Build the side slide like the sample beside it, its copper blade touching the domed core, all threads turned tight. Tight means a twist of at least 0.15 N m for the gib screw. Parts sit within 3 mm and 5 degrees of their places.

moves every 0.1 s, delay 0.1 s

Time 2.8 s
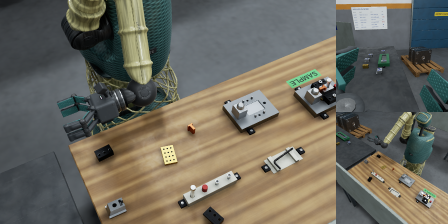C553 R429709400409507460464531588112e462621508

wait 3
Re502498497
hold
Re503495495
Re504494494
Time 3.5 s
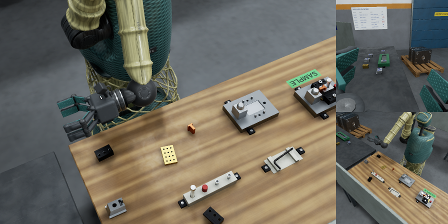C553 R429709400409507460464531588112e462620507

Re504492493
Re504493492
R500501500e505492491
Re506491490
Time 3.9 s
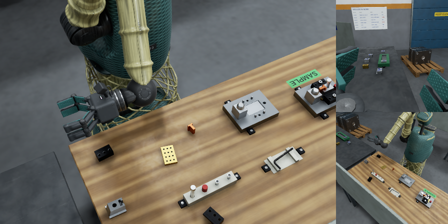C553 R429709400409507460464531588112e464617505

Re506490490
Re507489489
Re507489487
Re507488487
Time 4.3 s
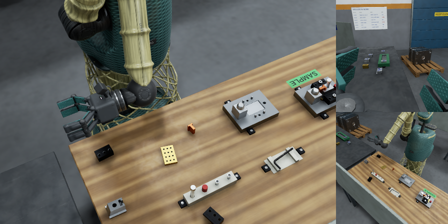C553 R429709400409507460464531588112e467613500

R501501500e508489486
Re508489486
Re508489486
Re508489486
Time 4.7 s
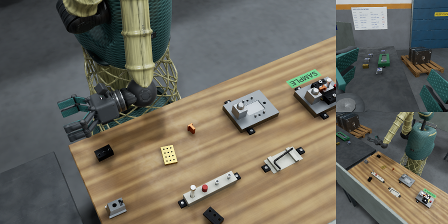C553 R429710400409507460463531588112e470608494

Re509489486
Re509489486
Re508490485
Re508490486
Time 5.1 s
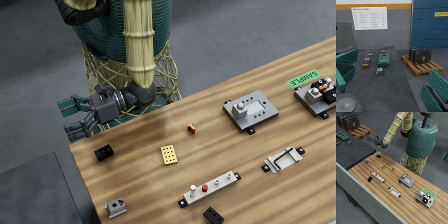C553 R429710400409507460463531588112e474604488

Re508491486
Re508491486
Re508491486
Re508491486
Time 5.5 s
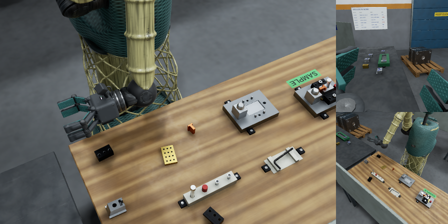C553 R429710400409507460463531588112e478600482

Re508492485
Re507492485
Re507493486
Re507493487
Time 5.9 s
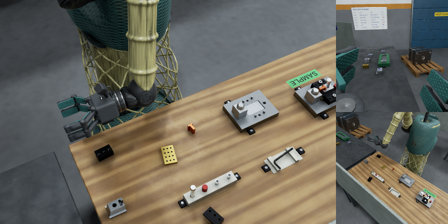C553 R429710400409507460463531588112e482596475

Re507493487
Re507494487
Re507494487
Re506494487
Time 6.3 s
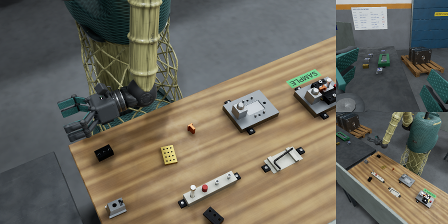C553 R429710400409507460463531588112e485594470

R500499500e506494487
Re506494487
Re505495489
Re504497492
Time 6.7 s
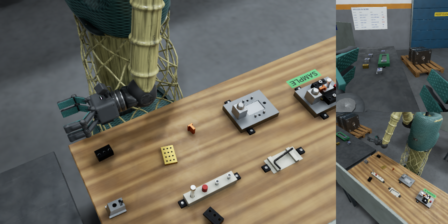C553 R429709400409507460463531588112e488592464

Re503497494
Re503497495
Re502497496
Re502498497
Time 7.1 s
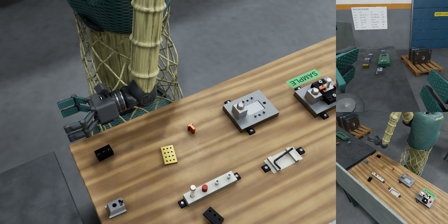C553 R429709400409507460463531588112e490591461

hold
Re501497498
hold
hold
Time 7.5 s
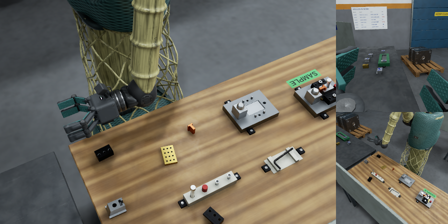C553 R429709400409507460463531588112e490590459

hold
hold
hold
B492500504
B478500512
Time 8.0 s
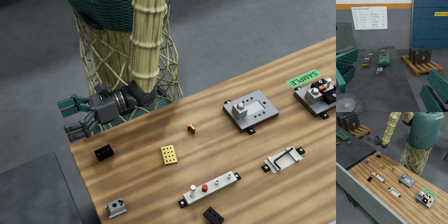C553 R429709400409507460463531588112e490590459

B464499521
R499496506 B453499528
B446499530
B446498531
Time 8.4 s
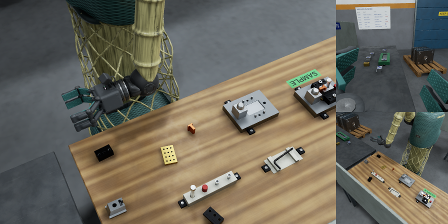C553 R432709411411507455459531586112e489590473

B451499528
R501500499 B461499520
B475500513
R501501498
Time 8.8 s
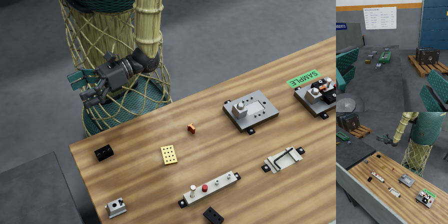C553 R434709428415507447452531582112e487590494

hold
hold
hold
hold
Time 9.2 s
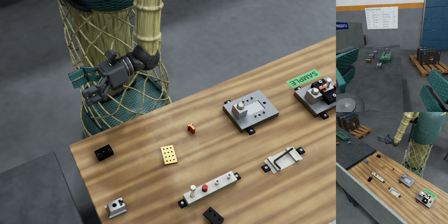C553 R435710428416507447451531581112e486590496

hold
hold
hold
hold
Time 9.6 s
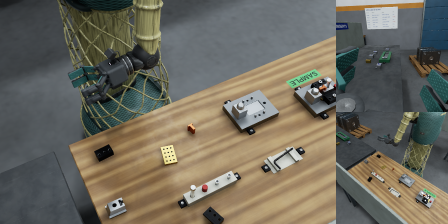C553 R434709429416507447451531581112e486590496

hold
R509503499502496499460e490495493
R519507496505491497460e481490488
R525509494506487495460e484489493
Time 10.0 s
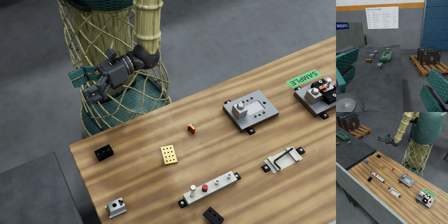C553 R436710429417508445449530581110e485589495

R529510493507485495468e492491501
R532511494508484496500e496493505
R532512494509484496500e496494504
R530513494509484496500e495494502
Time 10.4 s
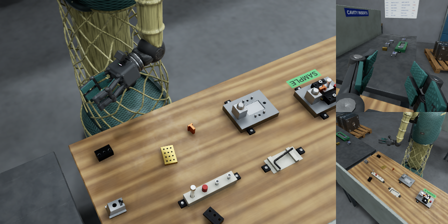C553 R448715426431520430435526572062e480586494

R529513493509484496500e494495500
R530514494509484497500e494496498
R530514494509484498500e493497497
R529515495509485498500e492498495
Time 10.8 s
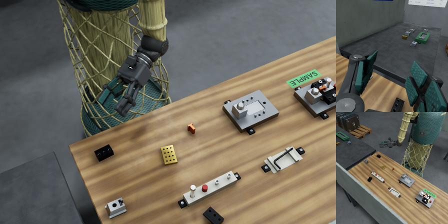C553 R461720423450533420421521558062e478584494

R528515495509485498500e492498493
R527515494510484499500e492499492
R527516494510484500500e492500490
R527517495509485500500e491502488
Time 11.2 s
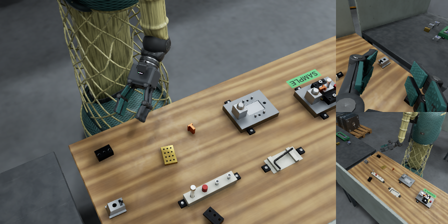C553 R474727420469545416410516541062e476584492

R527518495509485500500
R526518495509485501500
R524518496509485501500
R523520496509485501500
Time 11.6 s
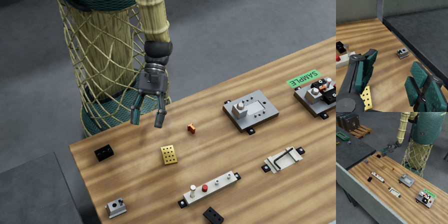C553 R485735418487556418403510522062e473585487

R523521496509485502500
R521522496508485503500
R520523496508485503500
R518524497508485503500
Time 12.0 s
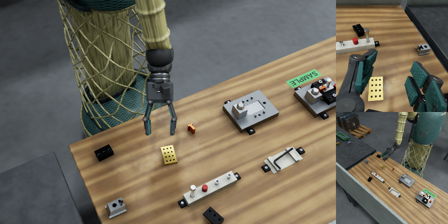C553 R495744416502566425400505502062e471589481

R516524497508486503500
R511522498507488503500
R507517499505491503500
R504508500502495501500
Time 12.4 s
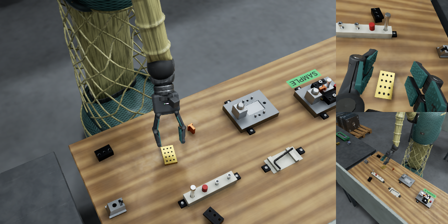C553 R502755415513574434402501482062e469595474

hold
hold
R500500500500500500500
hold
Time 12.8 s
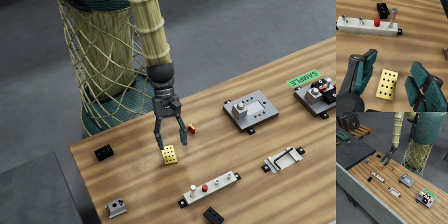C553 R503757415515576436403500477062e468597472

R499504501
R497512501
R496520501
R496526501501499500500
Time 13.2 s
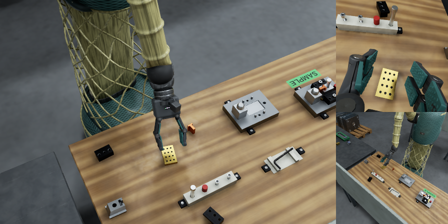C553 R502759415515576436403500478062e469599471

R496526501
R497522501
R499517501
R500514501
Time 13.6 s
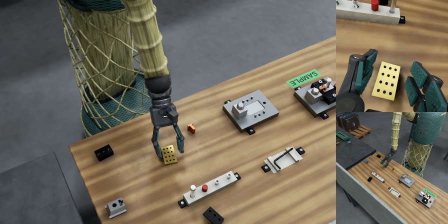C553 R501770416515576437403500477062e468608464

R500509500
R500504500
hold
R500499501
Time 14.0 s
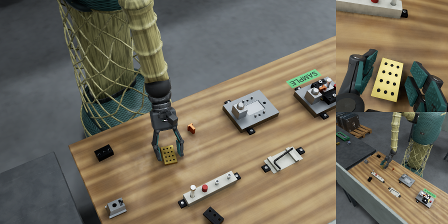C553 R501774416515576437403500477062e469612462

hold
hold
R500500500500500500460
R500500500500500500460
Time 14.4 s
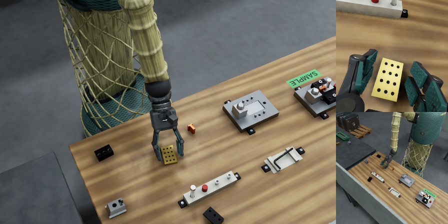C553 R501774416515576437403500477062e469612462

R500499500500500500460
R500499500500500500460
R500498500500500500490
R501490502500498500490
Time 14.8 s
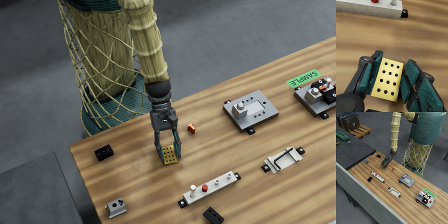C553 R501774416515576437403500477043e469612462

R504480503499494500490
R512473508499488500500
R519471513500483500500
R524474516500481501500e473481496
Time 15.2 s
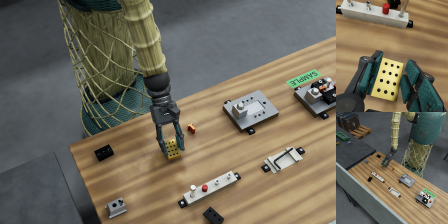C553 R504766418523576439407500464043e466606464

R528478517500481500500e463489486
R530481518500481499500e461496482
R530483519500480499500e462500481
R531484520500480500500e465504482
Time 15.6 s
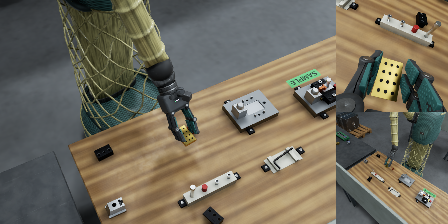C553 R515758424537576447418500443043e453600460

R532485520500480500500e468508482
R533487520500480500500e472511483
R532489520500480499500e476513484
R532490521500480499500e481514485
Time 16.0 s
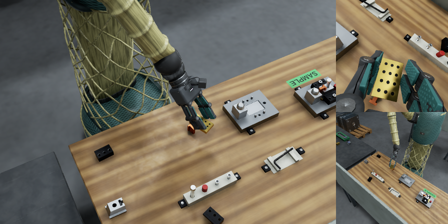C553 R530751434552576462441499419043e441602453

R533490521500480500500e486515487
R533491521500480500500e492515489
R533494522501480499500e497515491
R533494522501480499500e503513494
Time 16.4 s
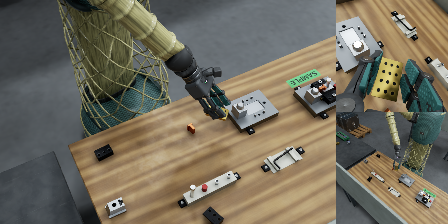C553 R544748443561576479468499405043e436607449

R533495522500481500500e509512497
R533497522500481500500e515511499
R533499522500480500500e521509503
R533501522500480500500
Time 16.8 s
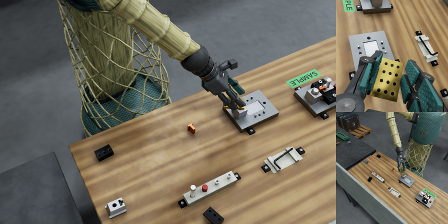C553 R559746452564576497496500400043e440612448

R532503522500481500500
R532505521500481500500e537505513
R531510520500481500500e540507515
R526518518500481499500e542512516
